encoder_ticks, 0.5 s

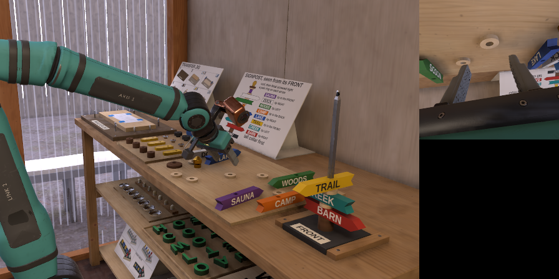R joints 10 -19 130 28 32 -41, 581 -37 896, 66 13 -74, -21 98 -1, 60. Camera -241 -982 1288, 61 75 -26, 78 -62 1
2163,1833,3526,2364,2413,1578,60

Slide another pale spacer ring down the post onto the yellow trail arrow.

2160,1841,3534,2381,2398,1563,60
